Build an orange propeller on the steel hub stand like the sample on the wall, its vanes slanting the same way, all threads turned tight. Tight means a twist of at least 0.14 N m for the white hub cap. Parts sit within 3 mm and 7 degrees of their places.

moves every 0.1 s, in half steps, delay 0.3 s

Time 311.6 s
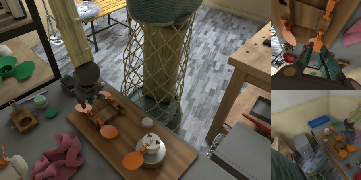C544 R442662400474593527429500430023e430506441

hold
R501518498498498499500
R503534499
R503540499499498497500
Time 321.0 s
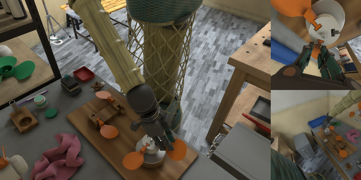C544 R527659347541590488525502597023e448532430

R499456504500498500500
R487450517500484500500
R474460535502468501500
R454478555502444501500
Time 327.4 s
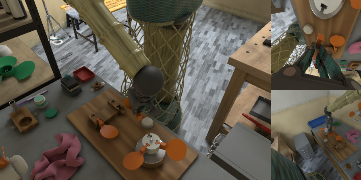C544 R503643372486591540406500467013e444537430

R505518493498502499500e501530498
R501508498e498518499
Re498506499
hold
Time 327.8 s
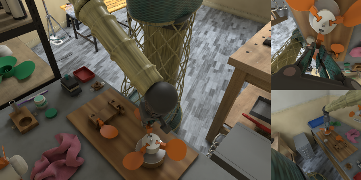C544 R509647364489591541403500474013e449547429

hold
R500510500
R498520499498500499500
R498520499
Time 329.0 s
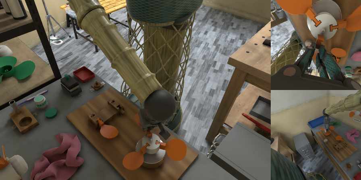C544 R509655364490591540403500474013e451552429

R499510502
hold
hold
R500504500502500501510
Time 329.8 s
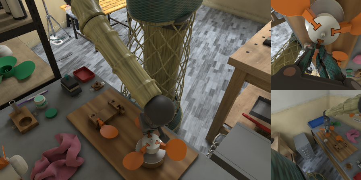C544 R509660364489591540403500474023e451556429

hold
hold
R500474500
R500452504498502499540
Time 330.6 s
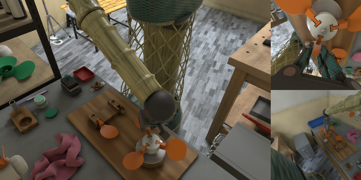C544 R510652366491593537403500477039e446548430

R510504587460542498500
R510514583464540499500
R510534566474530501500
R504560534487516501500e510506495
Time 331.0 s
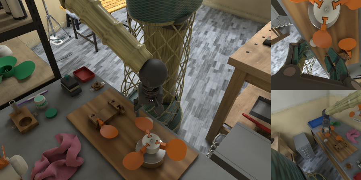C544 R511650382499599512400499504070e429530436

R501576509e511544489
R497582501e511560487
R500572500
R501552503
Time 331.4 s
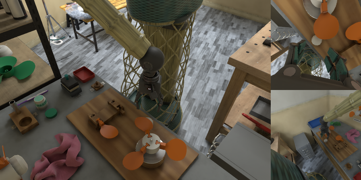C544 R512661391499600500402500519070e430529436

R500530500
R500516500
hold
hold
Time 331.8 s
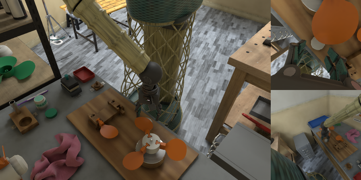C544 R512673391499600500402499519070e432537434

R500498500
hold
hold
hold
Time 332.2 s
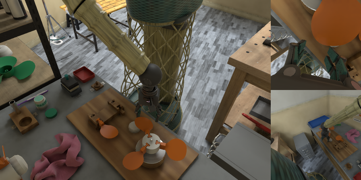C544 R512674391500600500402500518070e432537434

R502476501
R502452501e486468508
R500436500e483458511
R498430499e482454513
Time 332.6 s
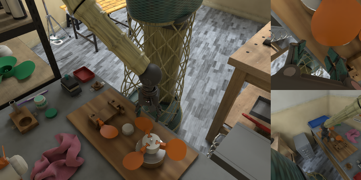C544 R512672391500600500402500518070e432536434

R500426500
R499428497500506500500
R486446493500530500500e484462513
R470468484500558500500e482474513
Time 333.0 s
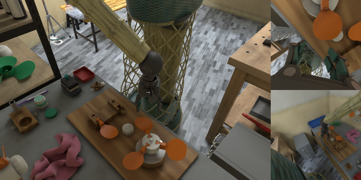C544 R512657391500600500402500518070e429526436

R459488478501578498500e486482510
R457498478500586500500e488484508
R457498478500588500500e491486507
R457498478500588500500e495484507
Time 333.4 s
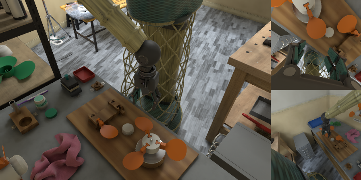C544 R506649388500600500416500554070e426518439

R455500477500588500500e498482506
R455502477499586502500e501488503
R459514478499580502500
R468528482500570500500
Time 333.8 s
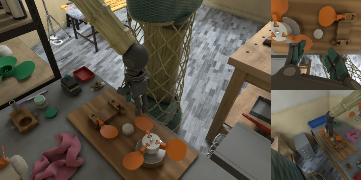C544 R497649383500600500468500595070e424515441

R481550489500542500500
R493570497499514502500e513546483
R500578500
R500576500
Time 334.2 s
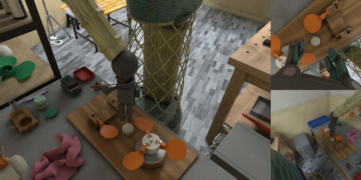C544 R490655379500600500517500598070e426516440

R500558500
R501538503
R502518501498500499500
R500508500
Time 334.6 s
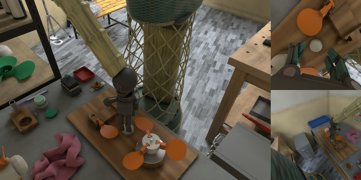C544 R489671379500600501518500598070e429527436

hold
hold
hold
R499514502e496516499
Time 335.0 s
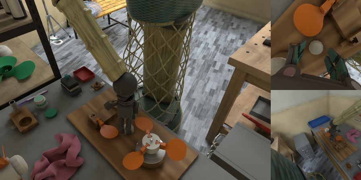C544 R489674379500600500518500598070e429529436

R499526502
R499532502
R500528500500500500500
R500520500
R500510500
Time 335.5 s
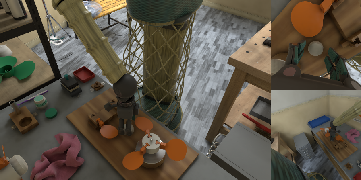C544 R489678379500600500518500598070e429533435

hold
hold
R500498500500500500474
hold
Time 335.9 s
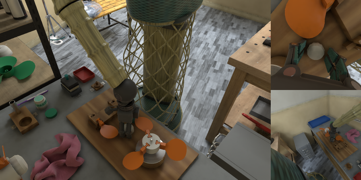C544 R489682379500600500518500598070e430535435

hold
hold
hold
hold
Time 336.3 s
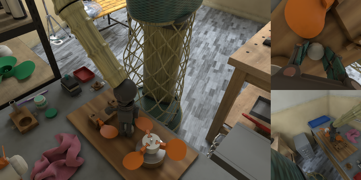C544 R489682379500600500518500598051e430535435

R500478506500500500490
R500452513
R500424513e479444516
R501406509
R499394502503496499500
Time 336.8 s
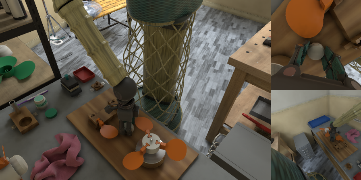C544 R489677380500600500518500598050e429530435

R503392497503488499500e478432526
R513426483502454501500e479476516
R521466474502420501500e487522500
R525492467501404498500e492540493
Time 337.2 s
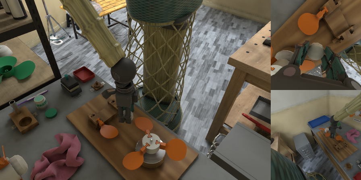C544 R489655381500600500514500599050e424515441

R527500463501400498500e497544490
R526502465500400500500e504544489
R527502467498400499500e506542489
R525502469499402497500e509542488
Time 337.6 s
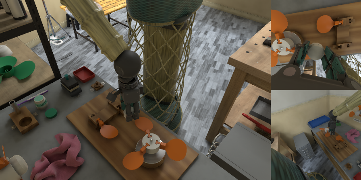C544 R494650374500600501449499586050e423521440

R523502468501404498500e510536491
R525500469500404500500e512538490
R525500469498404499500
R524502470498406499500
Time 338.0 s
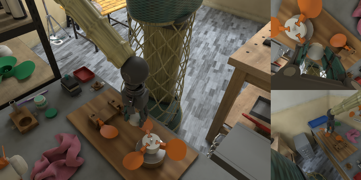C544 R500650367500600501404500529050e425531437

R524500470501410498500e519532490
R517500477500428500500e514530492
R510500485498454499500
R507500494498474499500
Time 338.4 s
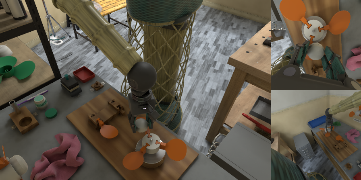C544 R505650361500600501409500459050e428538435

R503500497
R503500499500498500500
hold
hold
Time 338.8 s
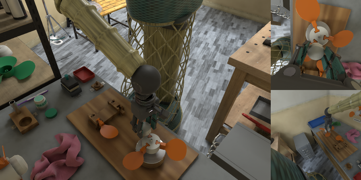C544 R507650358500600500421500439050e430540434

hold
hold
R513500483
R528504466
R532512461497498501500
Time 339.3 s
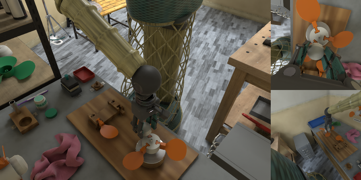C544 R507650358500600500421500439050e430540434

R526516469
R515516484e515524493
R504514495e503518497
R497512501
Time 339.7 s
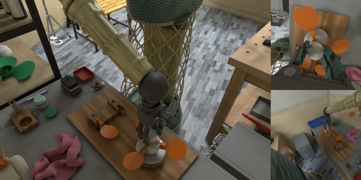C544 R513653351500600500421500438050e439544431

R500512500
R500506500
hold
hold
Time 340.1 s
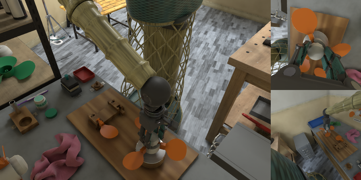C544 R513655350500600499421499438050e439547431

hold
hold
R501504503
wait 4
R501504503500526500500
R501504503500556500500
R501504503500580500500
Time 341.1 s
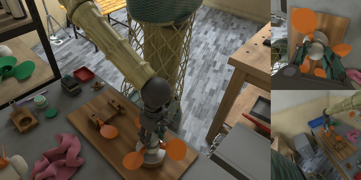C544 R513655350500600499421499438050e439547431

R501504503500596500500
R501504503500602500500
R501504503500604500500
R501504503500604500500
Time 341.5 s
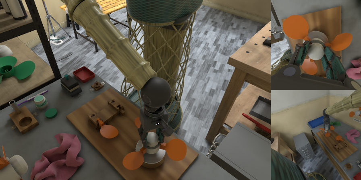C544 R513656350500600499401500489050e442543431

R501504503500604500500
R501504503500604500500
R501504503500606500500
R501504503500606500500
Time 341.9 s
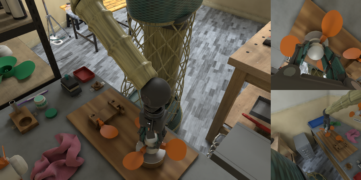C544 R513656350500600500422500562050e447537430

R501504503499604502500e440584507
R501504503499604502500
R499504502499612497500
R501504503499608497500
